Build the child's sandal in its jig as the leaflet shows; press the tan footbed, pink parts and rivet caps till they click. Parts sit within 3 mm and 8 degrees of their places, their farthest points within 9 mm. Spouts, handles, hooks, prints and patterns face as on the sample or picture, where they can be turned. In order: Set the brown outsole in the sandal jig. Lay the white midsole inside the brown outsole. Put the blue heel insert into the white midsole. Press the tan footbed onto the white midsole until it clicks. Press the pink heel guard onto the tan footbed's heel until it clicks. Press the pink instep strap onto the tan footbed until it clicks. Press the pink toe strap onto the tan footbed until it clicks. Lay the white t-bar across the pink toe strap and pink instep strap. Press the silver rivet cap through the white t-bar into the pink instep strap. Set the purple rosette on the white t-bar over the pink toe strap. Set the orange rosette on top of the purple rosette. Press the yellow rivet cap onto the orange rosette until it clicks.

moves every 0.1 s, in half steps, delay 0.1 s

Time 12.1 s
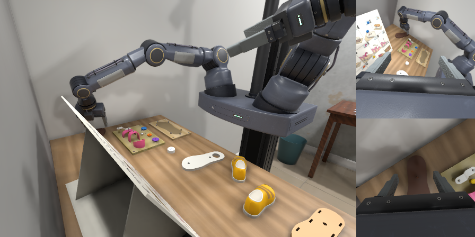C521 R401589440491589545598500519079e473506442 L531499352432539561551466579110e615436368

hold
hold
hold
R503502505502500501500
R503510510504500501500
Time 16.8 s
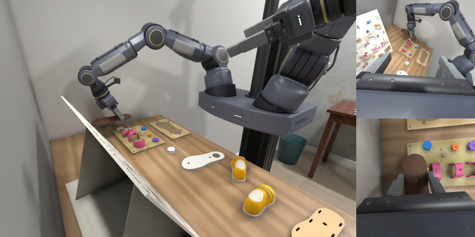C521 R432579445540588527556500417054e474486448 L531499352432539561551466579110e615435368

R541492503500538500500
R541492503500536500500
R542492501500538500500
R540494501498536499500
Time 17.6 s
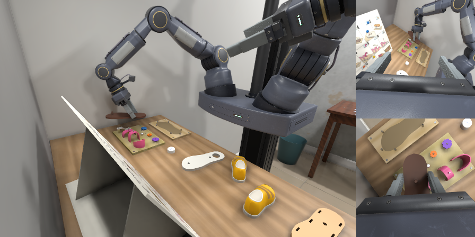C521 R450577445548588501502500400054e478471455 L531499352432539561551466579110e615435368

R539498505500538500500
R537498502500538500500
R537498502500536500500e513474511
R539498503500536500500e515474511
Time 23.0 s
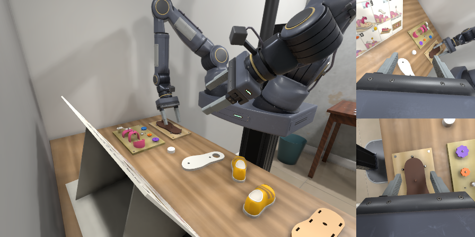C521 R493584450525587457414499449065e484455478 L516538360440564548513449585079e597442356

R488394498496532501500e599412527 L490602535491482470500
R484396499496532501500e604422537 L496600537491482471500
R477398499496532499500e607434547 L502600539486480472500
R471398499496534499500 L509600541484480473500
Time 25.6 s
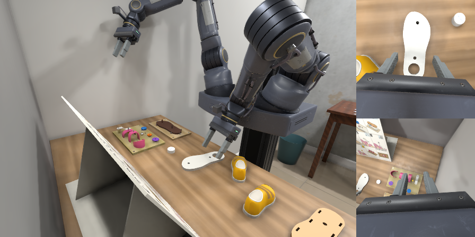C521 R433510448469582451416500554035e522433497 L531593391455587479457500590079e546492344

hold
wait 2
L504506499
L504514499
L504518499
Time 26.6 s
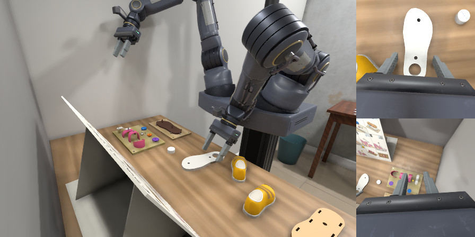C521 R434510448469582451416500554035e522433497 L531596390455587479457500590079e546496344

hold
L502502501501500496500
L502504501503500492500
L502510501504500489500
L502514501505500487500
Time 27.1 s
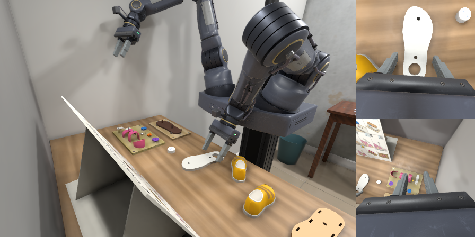C521 R434510448469582451416500554035e522433497 L531597391458589480457500590079e546494344

L502512501
L502510501503500497500
hold
hold
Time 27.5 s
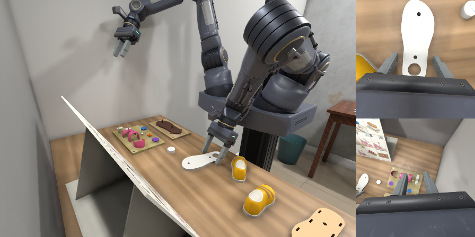C521 R434510448469582451416500554035e522433497 L531600391463591482457500590079e547495343

hold
L503500499500500500460
L503500499500500500460
L502498501499500502460
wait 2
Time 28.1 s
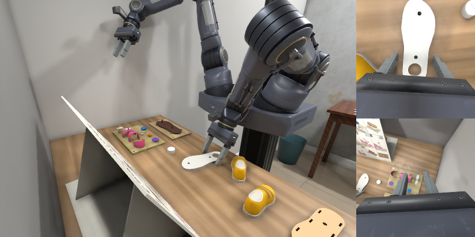C521 R434510448469582451416500554035e522433497 L531600391463591482457500590065e547495343

L502500501500500500460
L503500499500500500490
L503500499500500500490
L502500501500500500490
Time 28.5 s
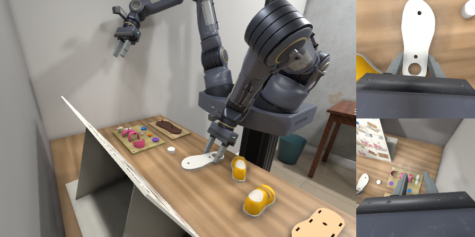C521 R434510448469582451416500554035e522433497 L531600391463591482457500590055e547495343

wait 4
L502494501500502500500
L502486501500504500500
L497474503500512500500
L493466508500520500500
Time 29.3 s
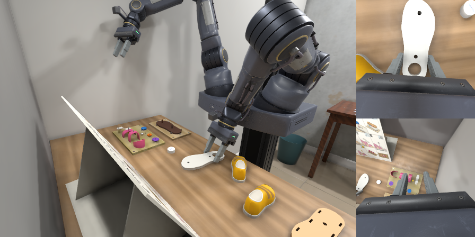C521 R434510448469582451416500554035e522433497 L531598391462591483460500592055e548491343

R504498501 L489462513500526500500
L483462518500532500500
L475466523500536500500
L472472526500536500500
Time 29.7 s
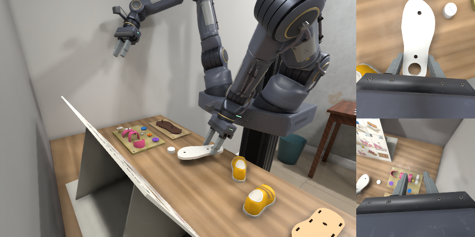C521 R434510448469582451416500554035e522433497 L528590394460591491480500598055e551479346

L469476530500536500500
L468480531500536500500
L468484531499536502500
L469484530499536502500
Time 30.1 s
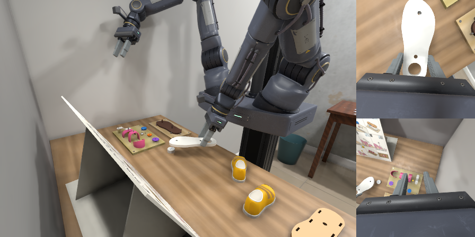C521 R434510448469582451416500554035e522433497 L521586400459591502507501600055e551470352

L467486529500536500500
L466490531500536500500
L468492533500538500500
L468492531500536500500
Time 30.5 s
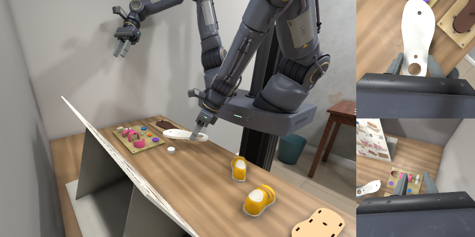C521 R434510448469582451416500554035e522433497 L513584407461591513534501594055e550464359

L468494531500536500500
L468494531500536500500
L468496531500536500500
L468496531502536501500
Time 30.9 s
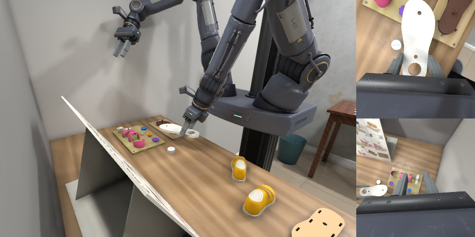C521 R434510448469582452416500554035e522433497 L506582414467591523558501581055e546459374

L468498531502534501500
L474500527500530500500
L483500520497522501500
L490500511499514502500
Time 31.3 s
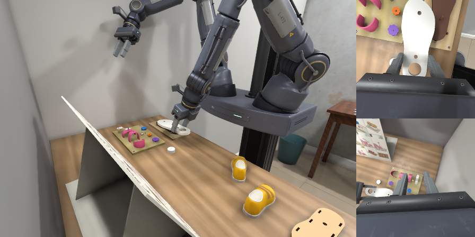C521 R434510448469582451416500554035e522433497 L499583420473591531576501565055e543457389

L497500503500508500500
hold
hold
hold
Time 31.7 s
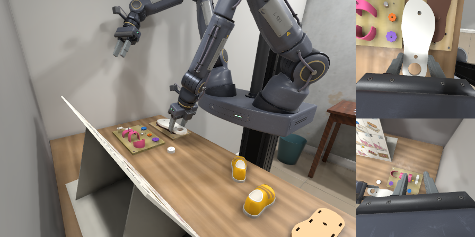C521 R434510448469582451416500554035e522433497 L498583421475591532580501561055e542457391

L501500511
L497502527
L494506549502500501500
L492508567
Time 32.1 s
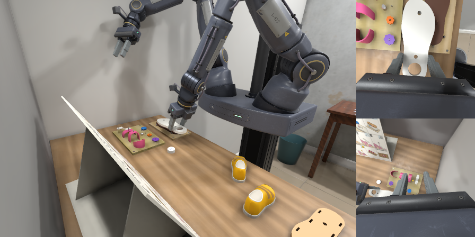C521 R434510448469582451416500554035e522433497 L497584427475591532579500561055e540458394

L490510579
L489512587
L489516583502498501500
L491518571
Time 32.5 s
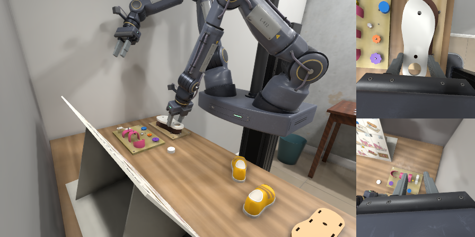C521 R434510448469582451416500554035e522433497 L494587445475591533579500561055e537462409

L494514549
L497510528
L500504513
hold
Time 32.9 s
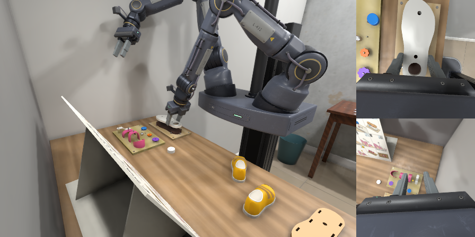C521 R434510448469582451416500554035e522433497 L493590452475591533579500561055e536465415

hold
hold
L503500499
L501504496498500499500
L501510496
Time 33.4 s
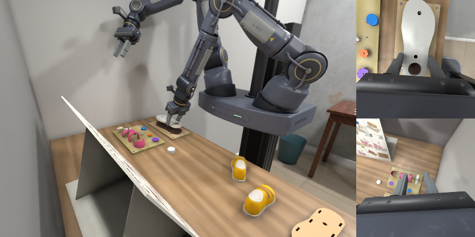C521 R434510448469582451416500554035e522433497 L493590452475591533579500561055e536465415

L503516499
L503520499
L503520499
L503516499
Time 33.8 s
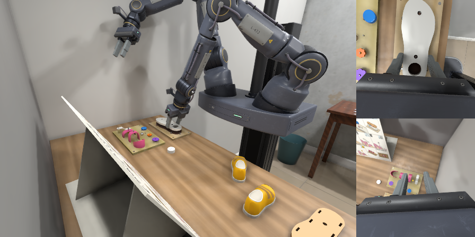C521 R434510448469582451416500554035e522433497 L493594452475591532579500561055e533469413

L503512499
L502506501
hold
hold
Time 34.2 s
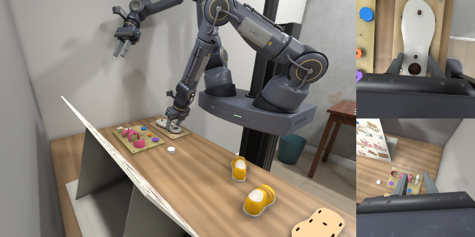C521 R434510448469582451416500554035e522433497 L493596452475591533579500561055e532471412

L503502499498500499510
L503500499
hold
hold
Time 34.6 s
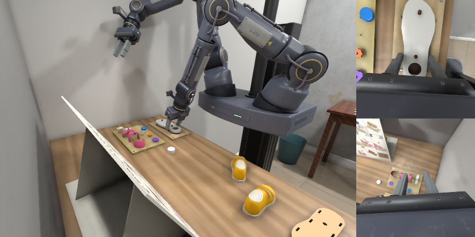C521 R434510448469582451416500554035e522433497 L493596452475591532579500561065e532471412

hold
hold
hold
hold
L503496499
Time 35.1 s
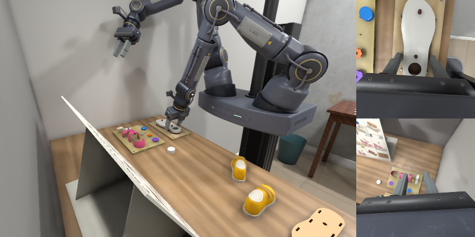C521 R434510448469582451416500554035e522433497 L493596452475591532579500561065e533471413

L503490499
L498480499
L489468501501496503500
L474466502501488503500
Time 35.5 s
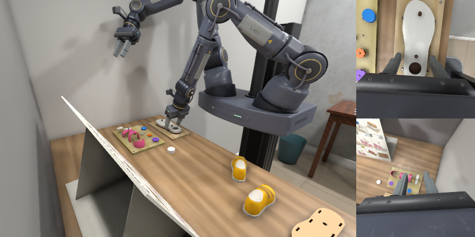C521 R434510448469582451416500554035e522433497 L491592452474591532578500562065e535467415

L454474499503480503500
L436484502504474506488
L424494500504470506500
L418498500504468506500
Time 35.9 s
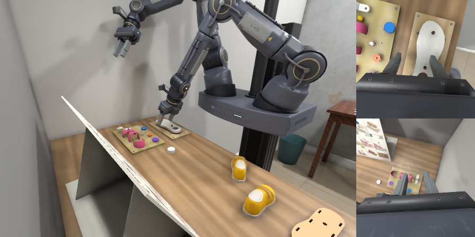C521 R434510448469582451416500554035e522433497 L478589452466589529565501576065e536468424

L420500500503468505500
L420502500504468506500
L428502501504470506500
L440504497503476505500
